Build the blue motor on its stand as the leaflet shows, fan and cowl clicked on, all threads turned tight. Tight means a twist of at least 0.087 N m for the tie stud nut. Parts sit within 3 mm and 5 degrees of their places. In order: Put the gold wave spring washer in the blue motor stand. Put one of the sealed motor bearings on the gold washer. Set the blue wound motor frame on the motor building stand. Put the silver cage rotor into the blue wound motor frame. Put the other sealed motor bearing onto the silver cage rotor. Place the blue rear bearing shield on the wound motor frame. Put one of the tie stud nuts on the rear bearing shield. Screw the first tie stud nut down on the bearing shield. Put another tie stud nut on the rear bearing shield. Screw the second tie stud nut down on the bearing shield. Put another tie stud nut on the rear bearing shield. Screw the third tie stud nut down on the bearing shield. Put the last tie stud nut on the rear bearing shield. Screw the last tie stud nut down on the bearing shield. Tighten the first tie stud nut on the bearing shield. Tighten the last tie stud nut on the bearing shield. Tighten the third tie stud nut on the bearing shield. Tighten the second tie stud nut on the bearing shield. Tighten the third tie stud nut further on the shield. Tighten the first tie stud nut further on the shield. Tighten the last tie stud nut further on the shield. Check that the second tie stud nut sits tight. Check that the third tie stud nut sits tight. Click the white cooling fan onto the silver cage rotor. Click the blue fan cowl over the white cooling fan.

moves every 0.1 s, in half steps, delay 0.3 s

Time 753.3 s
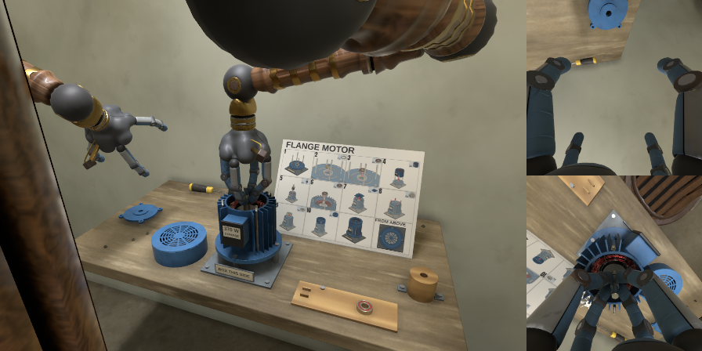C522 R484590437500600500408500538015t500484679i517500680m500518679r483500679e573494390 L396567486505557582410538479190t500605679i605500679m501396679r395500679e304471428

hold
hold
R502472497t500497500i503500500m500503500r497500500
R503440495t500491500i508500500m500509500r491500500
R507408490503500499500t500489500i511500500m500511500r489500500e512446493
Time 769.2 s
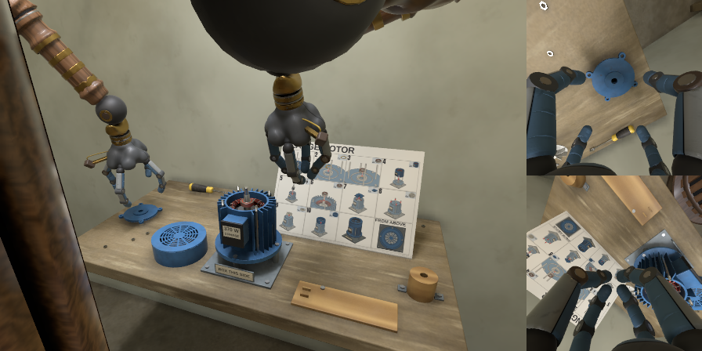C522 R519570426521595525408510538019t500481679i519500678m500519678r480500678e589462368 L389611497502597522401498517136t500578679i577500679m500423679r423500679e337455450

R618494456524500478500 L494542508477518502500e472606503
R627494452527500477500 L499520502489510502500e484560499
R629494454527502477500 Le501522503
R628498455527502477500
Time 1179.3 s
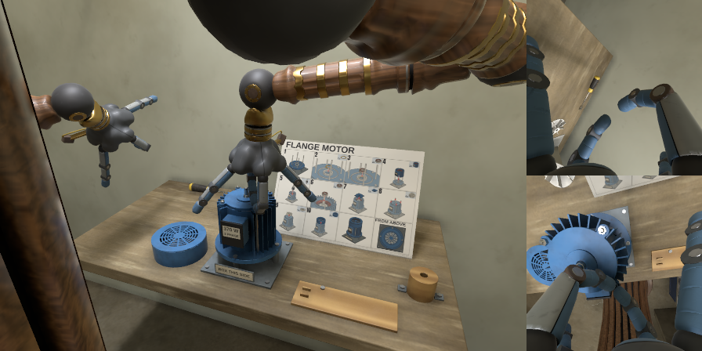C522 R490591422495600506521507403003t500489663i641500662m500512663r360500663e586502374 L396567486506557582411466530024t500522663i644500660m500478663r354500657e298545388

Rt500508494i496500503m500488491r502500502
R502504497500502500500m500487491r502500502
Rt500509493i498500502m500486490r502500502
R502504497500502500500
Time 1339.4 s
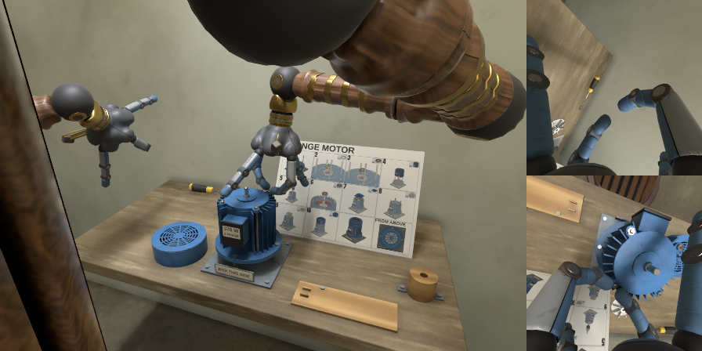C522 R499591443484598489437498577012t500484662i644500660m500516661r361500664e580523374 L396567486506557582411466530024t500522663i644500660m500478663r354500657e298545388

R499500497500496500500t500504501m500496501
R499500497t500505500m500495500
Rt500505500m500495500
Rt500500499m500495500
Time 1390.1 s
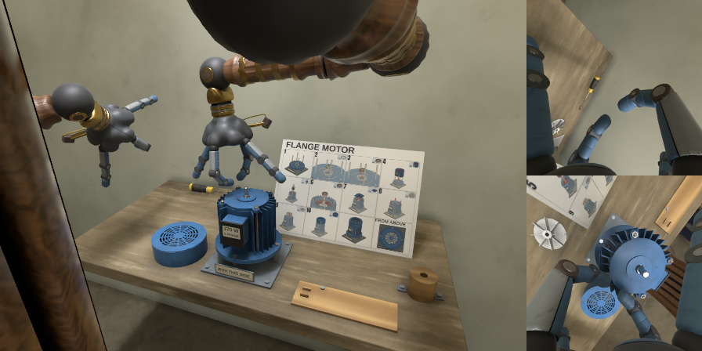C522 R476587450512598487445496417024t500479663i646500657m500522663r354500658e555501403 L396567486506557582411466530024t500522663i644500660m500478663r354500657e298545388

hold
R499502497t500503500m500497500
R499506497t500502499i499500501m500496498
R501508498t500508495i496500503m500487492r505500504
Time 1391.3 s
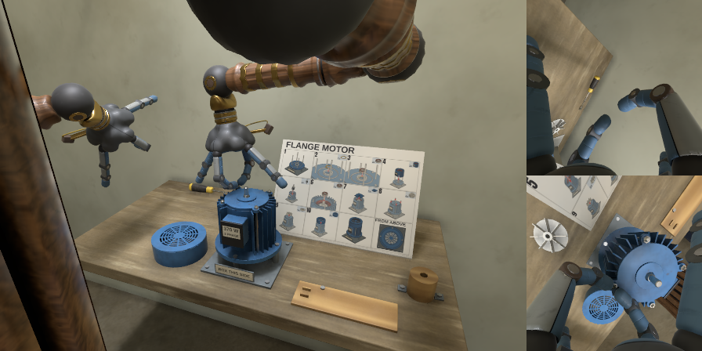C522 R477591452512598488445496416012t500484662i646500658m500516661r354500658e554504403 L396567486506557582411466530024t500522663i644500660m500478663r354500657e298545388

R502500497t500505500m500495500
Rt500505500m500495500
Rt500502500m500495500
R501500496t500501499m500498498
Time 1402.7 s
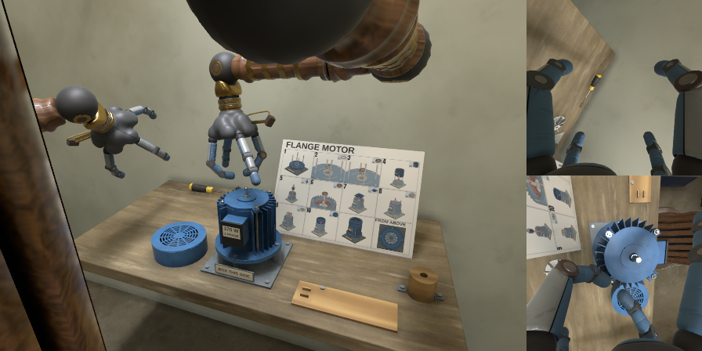C522 R480581451509598483407503465022t500479663i646500658m500521663r354500657e558502401 L399569486507558581410469530178t500597679i600500679m500400679r400500679e300547389

R622486442528496480500e586462413 L537522503496498492500t500493500i488500500m500512500r512500500
R621486444528496480500e582462405 L538524504494498491500t500493500i488500500m500512500r512500500
R622488442528498480500e576464397 L538522504495500489500t500492500i488500500m500512500r512500500
R622488439528498480500e570468390 L539522502495500489500t500491500i488500500m500512500r512500500
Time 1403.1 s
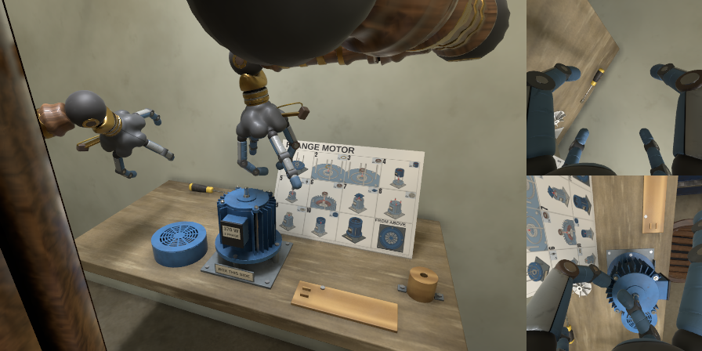C522 R504575440521598504409521466022t500479663i646500658m500521663r354500657e579493385 L405572487510558581408474530158t500591679i585500679m500414679r414500679e304552390

R624488440530498479500e564466382 L542522502494498491500t500491500i488500500m500512500r512500500
R624488440530498479500 L544522503493498493500t500491500i488500500m500512500r512500500
R622488442529498481500 L544522503493498493500t500491500i488500500m500512500r512500500
R622488442528498480500 L541524503491498492500t500489500i488500500m500512500r512500500
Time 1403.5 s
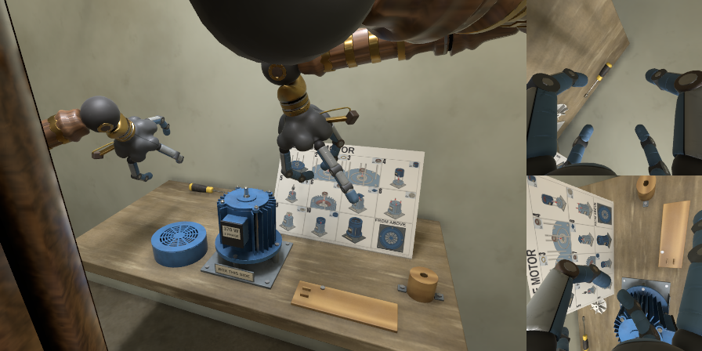C522 R531572429534590526414541470022t500479663i646500658m500521663r354500657e596485362 L414578488514561578406482531133t500581679i571500679m500428679r428500679e311558393

R621488444529498478500 L543524504491498492500t500488500i488500500m500512500r512500500
R612490447529498481500 L540524505490496493500t500488500i488500500m500512500r512500500
R601490452525498483500 L540524505490496493500t500488500i489500500m500511500r511500500
R580490462519498486500 L542522506490498493500t500488500i495500500m500506500r506500500
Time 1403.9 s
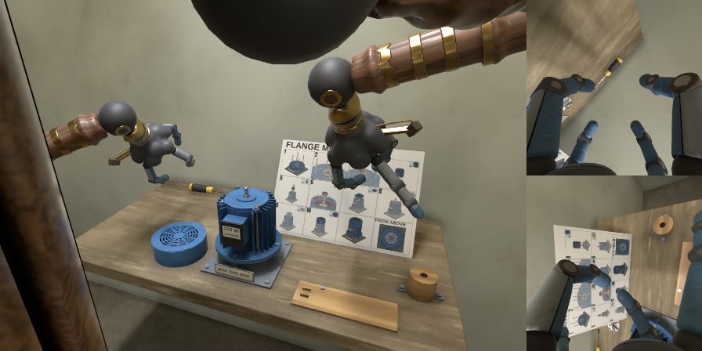C522 R559569417546577545422559480022t500479663i646500658m500521663r354500657e607479331 L424583489516565575405490530107t500569679i556500679m500443679r443500679e319563397

R555494474514498490500 L542524506489496495500t500487500i496500500m500504500r504500500
R528496487509500494500e497500469 L542524506487496494500t500496499i494500498m500506498r506500498
L542524506487496494500t500486495i477500491m500524491r524500491
L539524507488496497500t500496500i501500500m500501500r501500500
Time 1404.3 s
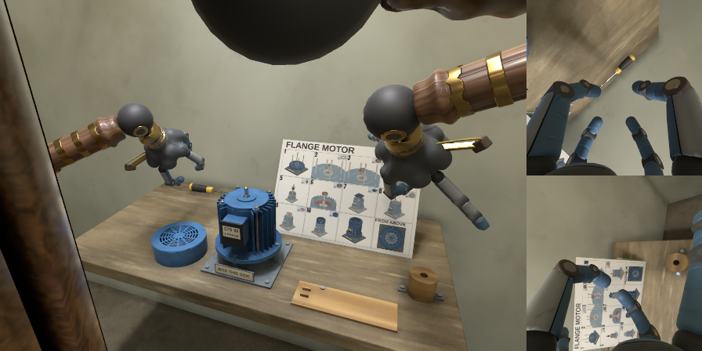C522 R581567408553561559430570490022t500479663i646500658m500521663r354500657e610476301 L433589490518569570404497528078t500553679i544500679m500456679r456500679e328568402

L540524505487496498500t500491498i492500497m500508497r509500497
L541522503485496497500t500502502i512500504m500488504r488500504
L541522503485496497500i508500503
L540524505485496497500
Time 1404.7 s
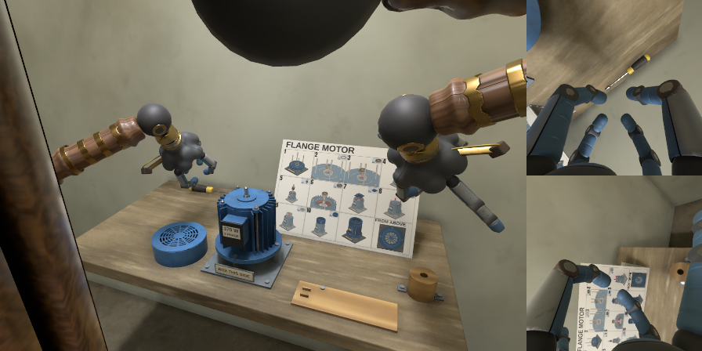C522 R585567406554557561431573493022t500479663i646500658m500521663r354500657e609476297 L443595492518575563403502525051t500540676i530500674m500470675r470500675e338571407

L541524508484494499500t500502501
L541522508484494499500
L542522506483496501500
L540524505483496501500
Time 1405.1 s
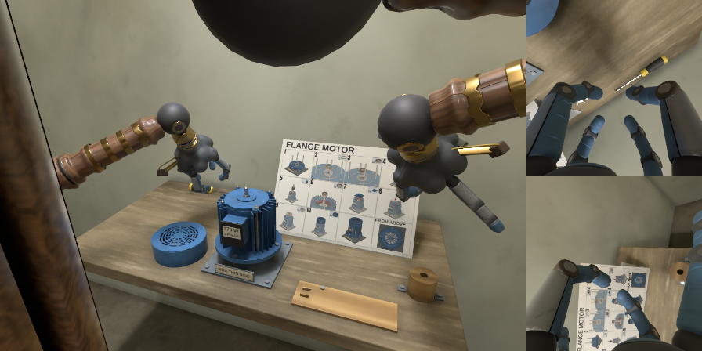C522 R585567406555557561431573493022t500479663i646500658m500521663r354500657e609476297 L452600493517582554402507521063t500541678i541500679m500459678r459500678e349573413

L540524505483494501500
L541522508482494502500
L541522508482494502500
L539522507482494502500
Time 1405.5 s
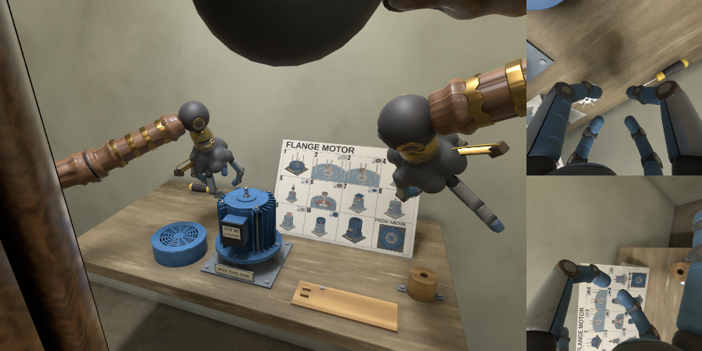C522 R585567406555557561432573493022t500479663i646500658m500521663r354500657e609476297 L461606494515589543402508516065t500542679i542500679m500458678r458500678e360571421

L537522505481494504500
L537520505481494504500
L536520504481494504500
L534518506482494505500
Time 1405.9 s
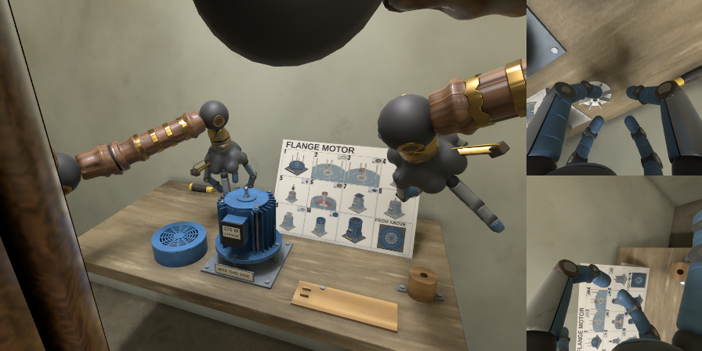C522 R585567406555557561432573493022t500479663i646500658m500521663r354500657e609476297 L471612495511595531401508510065t500542679i542500679m500458678r458500678e371568429

L534518506482496505500
L528516504485496504500
L522512503489496502500
L518510502492496502500
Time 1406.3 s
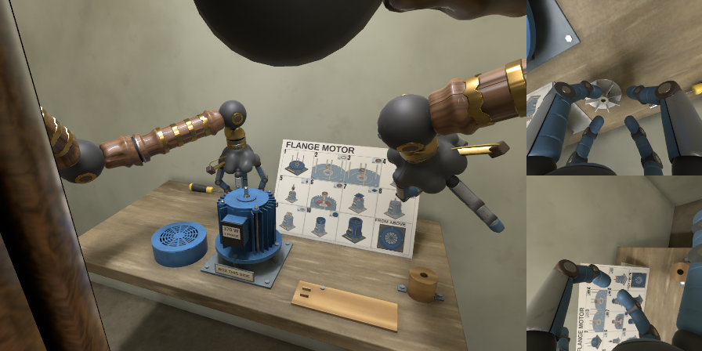C522 R585567406555557561432573493022t500479663i646500658m500521663r354500657e609476297 L479617496505598516400505504065t500542679i542500679m500458678r458500678e384562435

L515508503491498503500
L515508503491498503500
L515506503492496502500
L507506500494498501500
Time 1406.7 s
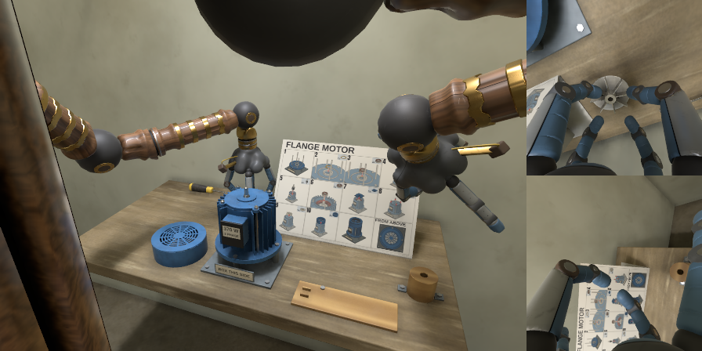C522 R585567406555557561431573493022t500479663i646500658m500521663r354500657e609476297 L485620497502600507400502500065t500542679i542500679m500458678r458500678e393558439

hold
hold
hold
L498498499
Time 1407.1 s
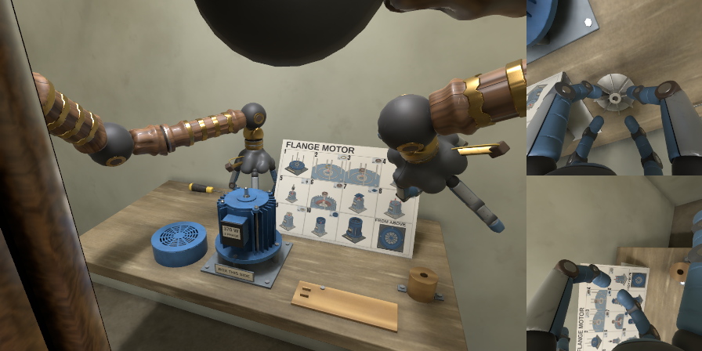C522 R585567406555557561431573493022t500479663i646500658m500521663r354500657e609476297 L488622498500600500400500499065t500542679i542500679m500458678r458500678e400555441

hold
hold
R496498499 L496498499
hold
hold
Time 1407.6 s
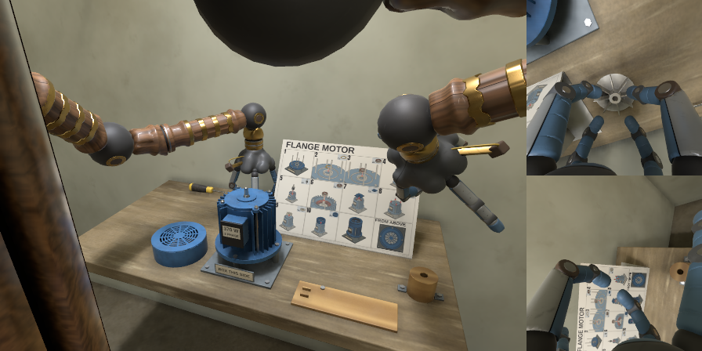C522 R585567406555557561431573493022t500479663i646500658m500521663r354500657e609476297 L488622498500600500400500499065t500542679i542500679m500458678r458500678e400555441

hold
L498500499500488500500
L498504499500478500500
L498506499500474500500
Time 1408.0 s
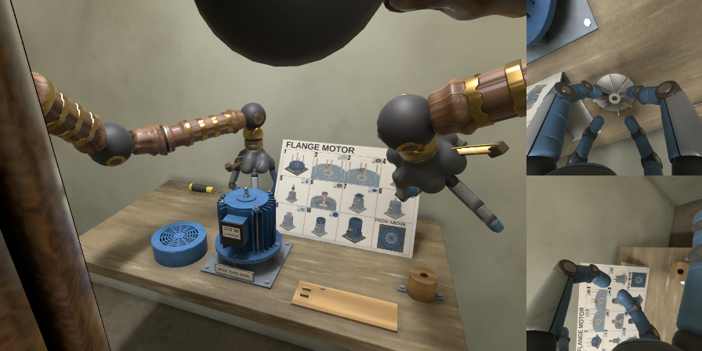C522 R585567406555557561432573493022t500479663i646500658m500521663r354500657e609476297 L488622498500600500400500499065t500542679i542500679m500458678r458500678e399555441

L498506499500472500500
L498506499500472500500
L497504501501472498500
L497504501501474498500
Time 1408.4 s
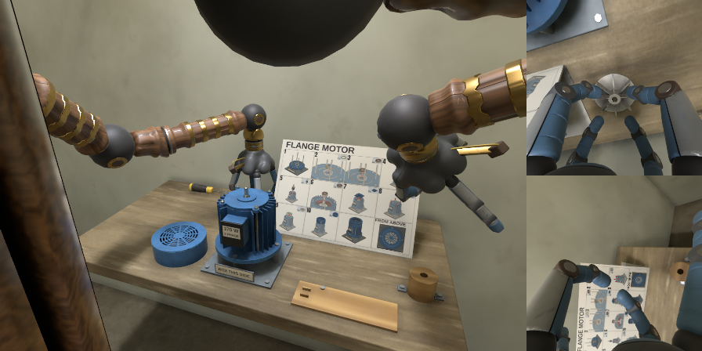C522 R585567406555557561431572493022t500479663i646500658m500521663r354500657e609476297 L488623498500600500401500483065t500542679i542500679m500458678r458500678e400556440

L497506501500474500500e507498500
L498506499500472500500
L498506499500472500500
L498514499500476500500
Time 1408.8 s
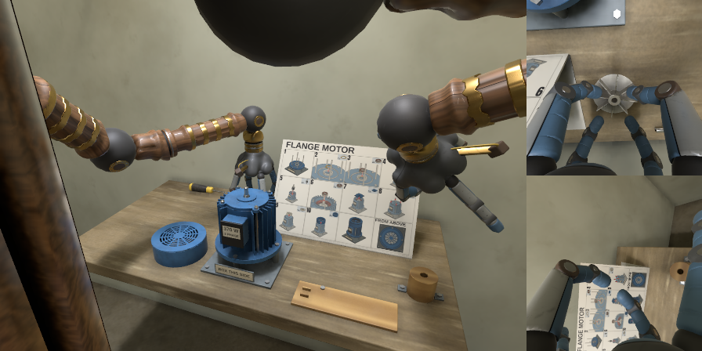C522 R585567406555557561431573493022t500479663i646500658m500521663r354500657e609476297 L488625498500600500407500463065t500542679i542500679m500458678r458500678e401557439

L498524499500480500500
L498532499501488498500
L497532501
L497518498
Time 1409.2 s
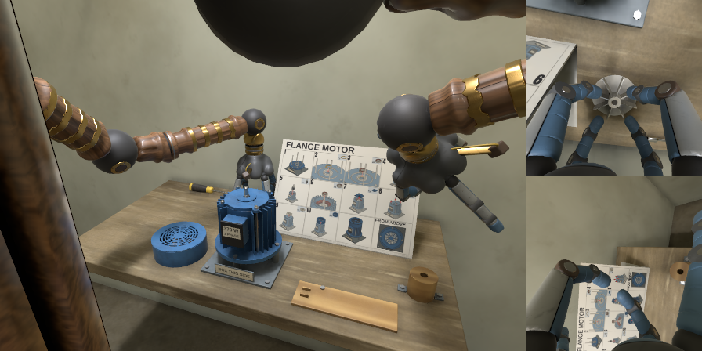C522 R585567406555557561431573493022t500479663i646500658m500521663r354500657e609476297 L488628498500600500416499445065t500542679i542500679m500458678r458500678e403558438

L498504499
L498498499500500500500
hold
L497498498t500497500i497500500m500502500r502500500
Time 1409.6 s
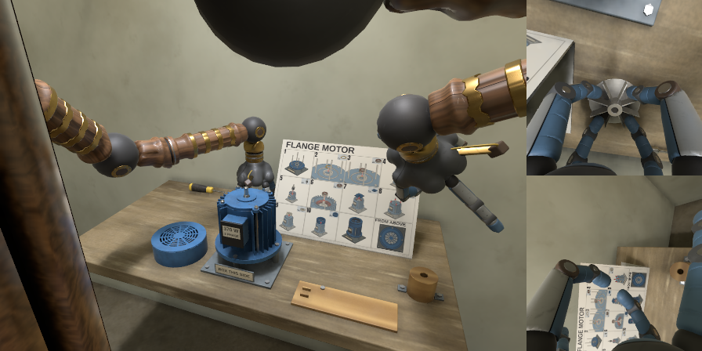C522 R585567406555557561431573493022t500479663i646500658m500521663r354500657e609476297 L488633498500600500418500442065t500542679i542500679m500458678r458500678e404560436

Lt500492500i491500500m500507500r507500500
Lt500488500i488500500m500511500r511500500
Lt500488500i487500500m500511500r511500500
Lt500488500i487500500m500512500r512500500
Lt500488500i487500499m500512500r512500500
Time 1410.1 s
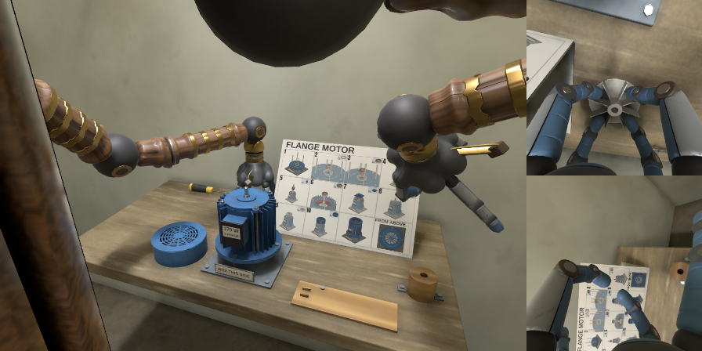C522 R585567406555557561431573493022t500479663i646500658m500521663r354500657e609476297 L488633498500600500418500442059t500539679i539500679m500460679r460500679e404560436

Lt500495500i493500499m500511500r511500500
Lt500494499i493500499m500506500r506500500
Lt500496498i495500498m500504498r504500498
Lt500492496i490500495m500509495r508500495
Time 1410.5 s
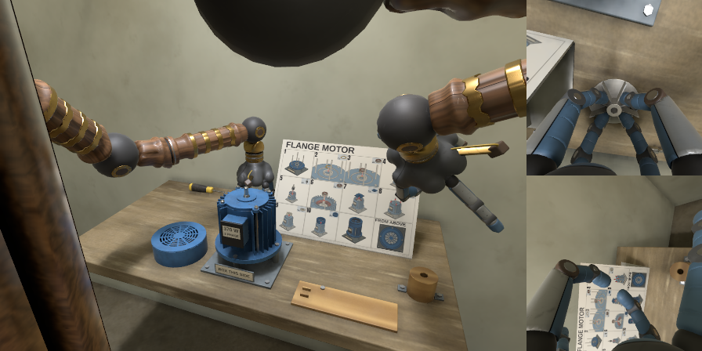C522 R585567406555557561431573493022t500479663i646500658m500521663r354500657e609476297 L488633498500600500418500442032t500525680i525500680m500473679r473500679e404560436

Lt500489495i486500493m500513493r513500493
hold
Li487501494
hold
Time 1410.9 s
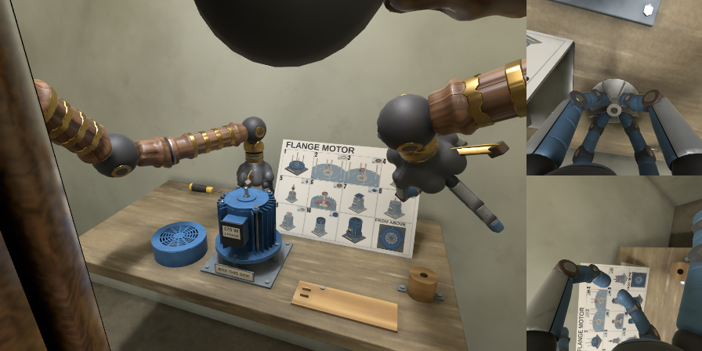C522 R585567406555557561431573493022t500479663i646500658m500521663r354500657e609476297 L488633498500600500418500442028t500523680i523499680m500476680r476500680e404560436

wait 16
L495476497
L494452494
L493428488
L490410479e486486514
L488392475e483482518
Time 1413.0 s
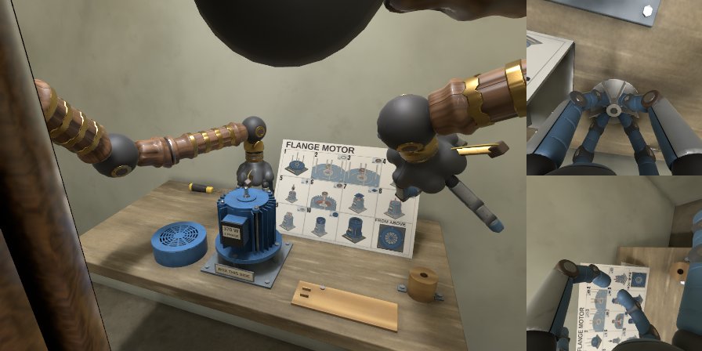C522 R585567406555557561431572493022t500479663i646500658m500521663r354500657e609476297 L488632498500600500418500442026t500522680i523499680m500476680r477499679e403560436

L485380471e488480521
L488376463e488472526
L489380452e475450541
L490390436e460432553
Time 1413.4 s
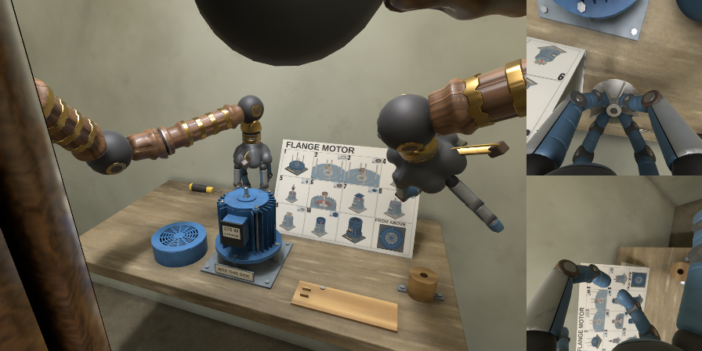C522 R585567406555557561432573493022t500479663i646500658m500521663r354500657e609476297 L486613494501600501418501442026t500522680i523499680m500476680r477499679e399559438

R496498499 L489404418e455422557
L491422401e459420552
L495440389e465418546
L496456380e473412544
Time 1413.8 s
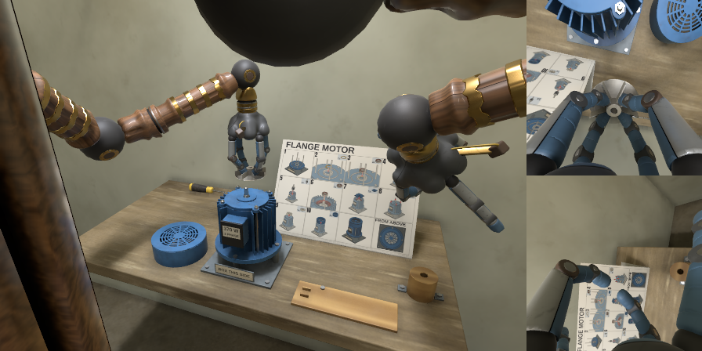C522 R585567406554557561431573493022t500479663i646500658m500521663r354500657e609476297 L484588484501600501418501442026t500522680i523499680m500476680r477499679e392550445

L496468375e481406543
L498476379e495406537
L498484391496502499500e505414529
L496508423e507454514
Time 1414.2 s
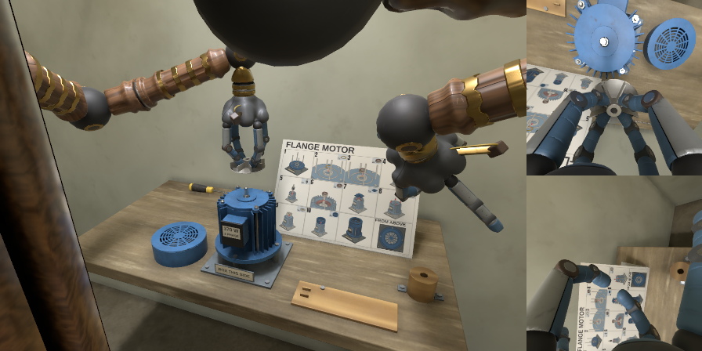C522 R585567406555557561432573493022t500479663i646500658m500521663r354500657e609476297 L484574461500600502418501442026t500522680i523499680m500476680r477499679e383533456

L497530457
L497526483
hold
L498498499
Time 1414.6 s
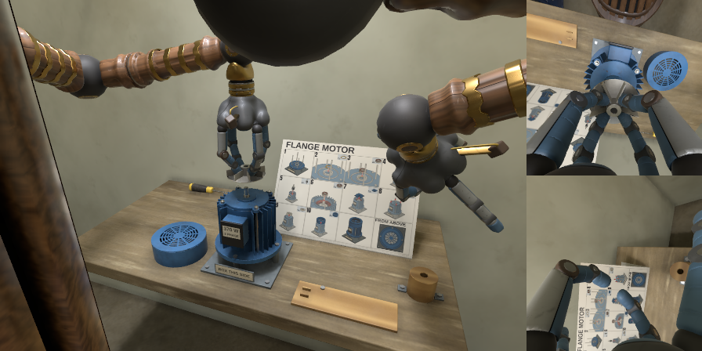C522 R585567406555557561431573493022t500479663i646500658m500521663r354500657e609476297 L484572439500600502418501443026t500522680i523499680m500476680r477499679e383516462

hold
hold
hold
L496508499
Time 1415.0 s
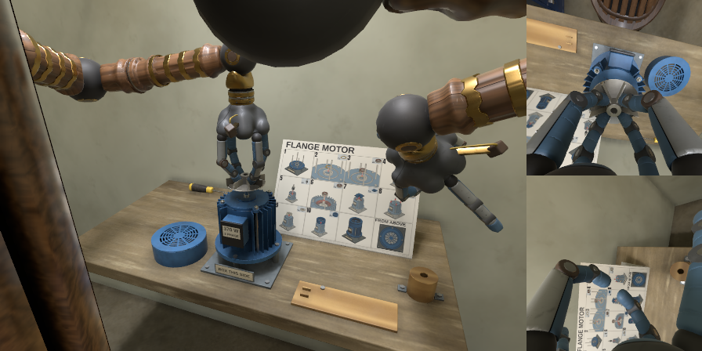C522 R585567407555557561432573493022t500479663i646500658m500521663r354500657e609476297 L483575437500600500418500443026t500522680i523499680m500476680r477499679e383518461

L496516499499500502500
L496518499
L498514499
L498510499
